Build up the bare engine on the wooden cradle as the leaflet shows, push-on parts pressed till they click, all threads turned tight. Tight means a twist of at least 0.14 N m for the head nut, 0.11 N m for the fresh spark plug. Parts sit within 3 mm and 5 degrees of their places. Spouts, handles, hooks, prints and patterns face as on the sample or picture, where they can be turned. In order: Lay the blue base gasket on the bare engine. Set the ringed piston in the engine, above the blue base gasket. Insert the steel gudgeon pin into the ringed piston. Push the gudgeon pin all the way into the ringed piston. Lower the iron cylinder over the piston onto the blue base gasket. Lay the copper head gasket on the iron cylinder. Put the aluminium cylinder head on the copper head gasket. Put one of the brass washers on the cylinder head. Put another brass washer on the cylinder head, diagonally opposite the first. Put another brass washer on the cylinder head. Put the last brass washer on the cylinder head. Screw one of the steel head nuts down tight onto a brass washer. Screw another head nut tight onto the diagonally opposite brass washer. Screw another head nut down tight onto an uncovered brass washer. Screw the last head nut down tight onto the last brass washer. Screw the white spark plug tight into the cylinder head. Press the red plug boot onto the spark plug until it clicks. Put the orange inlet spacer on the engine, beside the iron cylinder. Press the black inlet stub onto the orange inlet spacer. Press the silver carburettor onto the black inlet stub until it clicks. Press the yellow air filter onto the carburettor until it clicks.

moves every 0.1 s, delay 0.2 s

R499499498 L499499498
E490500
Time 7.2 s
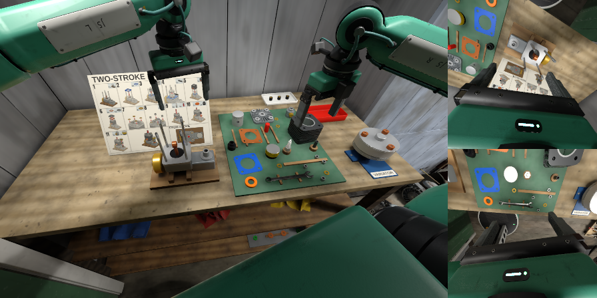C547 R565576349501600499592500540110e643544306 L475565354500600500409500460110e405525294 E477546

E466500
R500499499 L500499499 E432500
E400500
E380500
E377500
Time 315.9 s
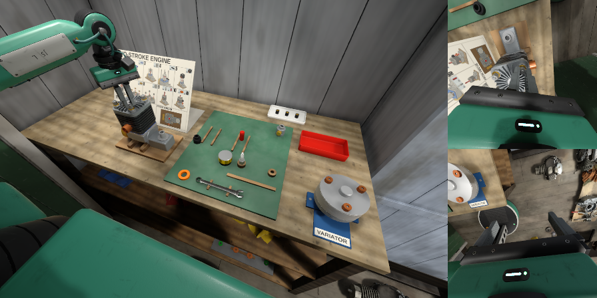C547 R632576269500600499593500463110e658544184 L423582377501600499422501437012e362543309 E522546

L500500499501556499500
L500500499501552499510e501499501
L500500499500534500500
L500499500500514500500
hold
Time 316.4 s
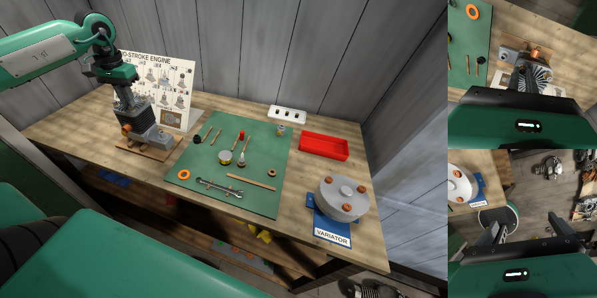C547 R632576269500600499593500463110e658544183 L423582377501600500407501537022e362543309 E522546

L500499499501496500500
L500499498500477500500
L500499498500457500500
L499499499500446500500
L499499499500444500500e501496500
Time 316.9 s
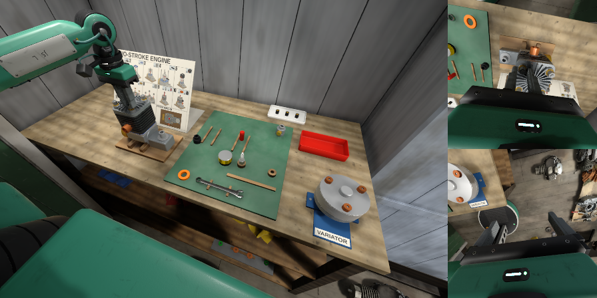C547 R632576269500600499593500463110e658544183 L423582377501600500403501522022e362543309 E522546

L500499499500444500500
L500498499500444500500
L500500499499444500500
L499500499499443500500
L500499499500444500500e501498501
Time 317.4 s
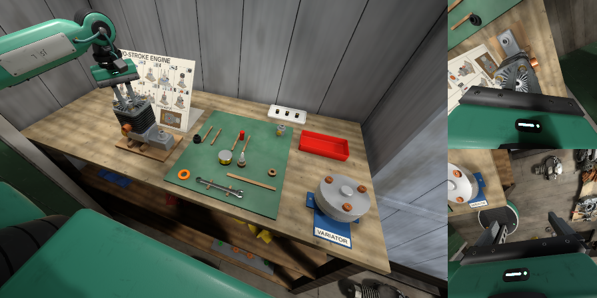C547 R632575269500600499593500463110e658544183 L423582377501600500428501430022e362543308 E522546

L500499499500444500500
L500499499500444500500
L499499499500444500500e501498501
L499499499500444500500
L500499499500444500500
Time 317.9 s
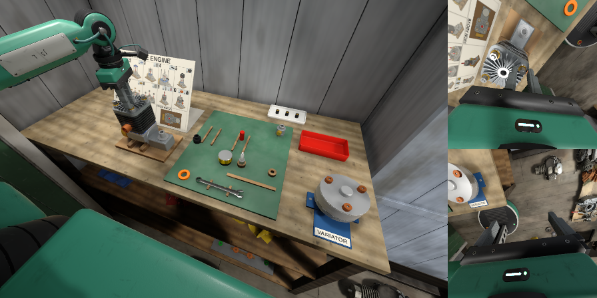C547 R632575269500600499593500463110e658544183 L423582377502600500521499402022e362543308 E522546

L500500499499444500500e501495500
L500499499499444500500
L500498499500443501500
L500499498500443501500
L500499499500444500500
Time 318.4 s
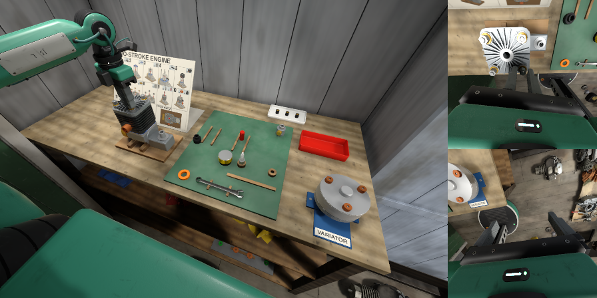C547 R632575269500600499593500463110e658544183 L423582377502600500594498465022e362541308 E522546

L499499499500444500500
L499500499499444500500e501497501
L500499499499444500500
L500499499500444500500
L500499499500444500500e501496500
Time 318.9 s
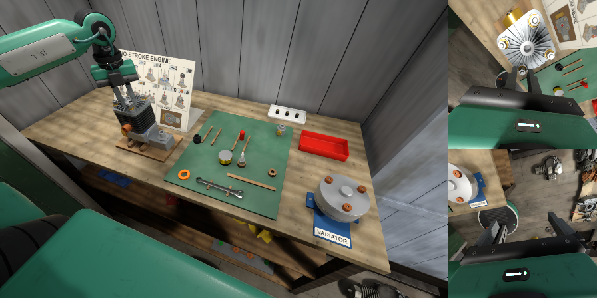C547 R632575269500600499593500463110e658544183 L423582377502600499579499561022e362542308 E522546

L500499499500444500500
L500498499500447500500
L500500498499466500500
hold
L499499499500498500500
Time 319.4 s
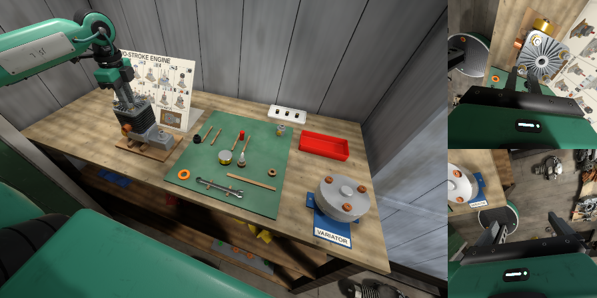C547 R632575269500600499593500463110e658544183 L423582377502600500496500600022e362541308 E522546

L499499499500500500478
hold
hold
hold
hold
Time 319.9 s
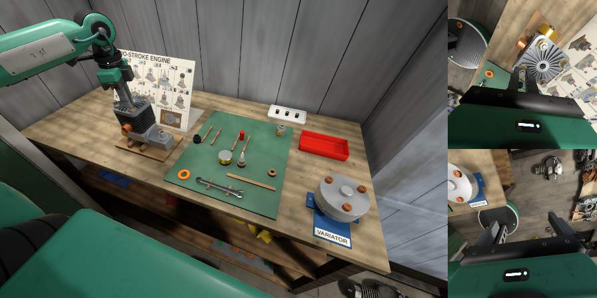C547 R632575269500600499593500463110e658544183 L423582377502600499491501600012e362541308 E522546

hold
L500499500501522500500
L500499500501545500500
L500499500501556500500e501498501
L500499499501556500500
L500499499501556500500
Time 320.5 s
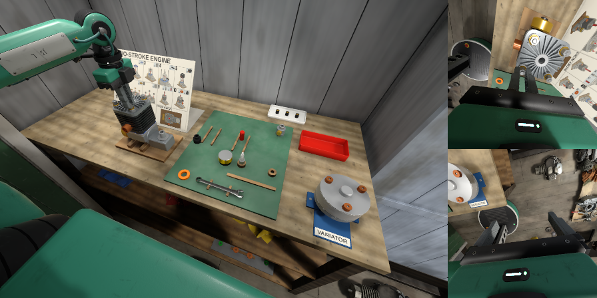C547 R632575269500600499593500463110e658544184 L423582377501600499531500595012e362542308 E522546

L500499499501556499500
L500499499501556499500e500499500
L500499499501556499500
L500499499501557499500
L500499499501557499500
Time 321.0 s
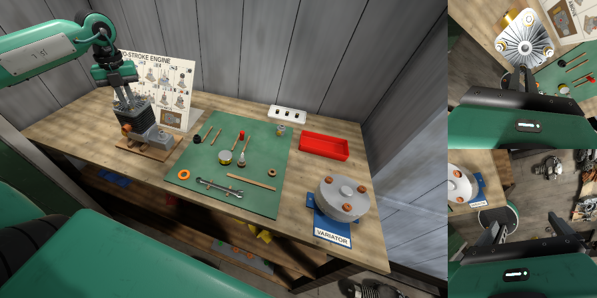C547 R632576269500600499593500463110e658544183 L423582377501600500599499515012e362542308 E522546

L500499499501556499500
L500499499501556499500e501499501
L500499499500556500500
L500499499500557500500
L500499499501557499500e501499501
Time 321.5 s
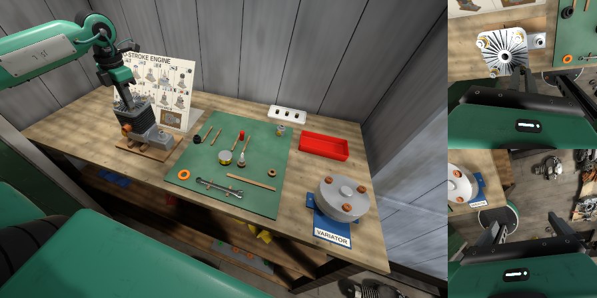C547 R632576269500600499593500463110e658544183 L423582377501600500565499424012e362542308 E522546

L499499499501556499500
L499499499501556499500
L499499500500556500500
L500499500500556500500
L500499500501556500500e501498501
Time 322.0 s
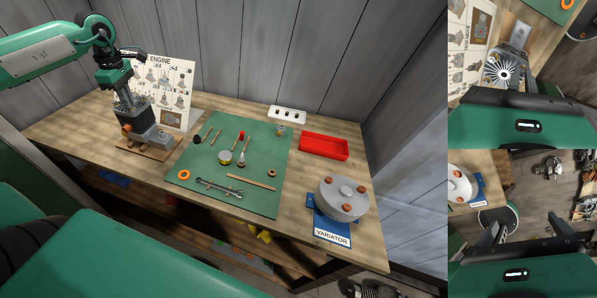C547 R632576269500600499593500463110e658544183 L423582377502600500470500404012e362543308 E522546

L500499500501557500500
L500499500501555500500
L500499500501546499500
L500499500501536499500
L500499500501530499500e501496500
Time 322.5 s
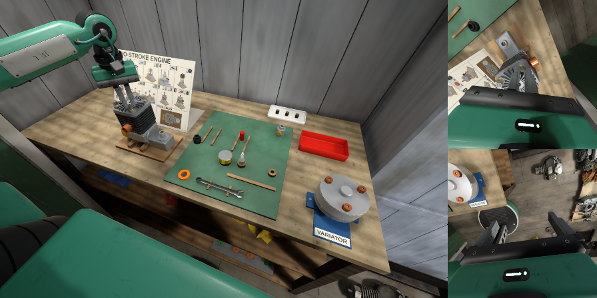C547 R632576269500600499593500463110e658544184 L423582377501600499405501469012e362544309 E522546

L500499500501529500500
L500499500501529500500
L500499500501527500500
L500499500500518499500
hold
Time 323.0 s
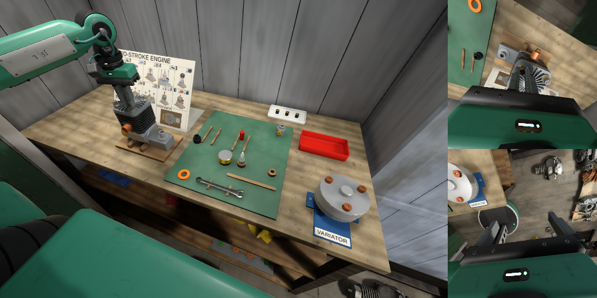C547 R632575269500600499593500463110e658544184 L423582377501600500402501519012e362543309 E522546

hold
L500499500501501500500
hold
hold
L500499500501501500510
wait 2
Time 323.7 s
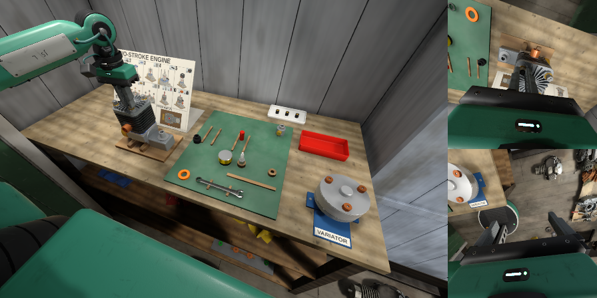C547 R632575269500600499593500463110e658544184 L423582377501600499403501526012e362543309 E522546

L500499499500500500500
L500499498500496500500
L500499499500477500500
L499499499500456500500
L499499499500444500500
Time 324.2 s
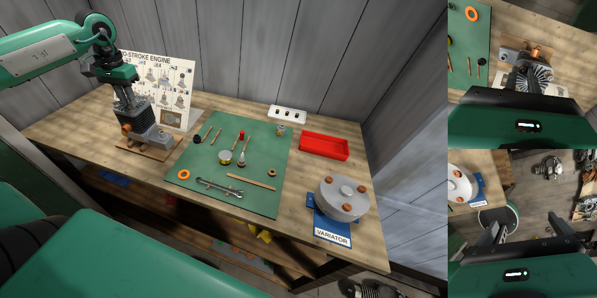C547 R632575269500600499593500463110e658544183 L423582377501600500402501522022e362543308 E522546

L500499499500442500500e501497501
L500499499499442500500
L500499499499442500500
L500500498500441500500e501499501
L500499499500445500500
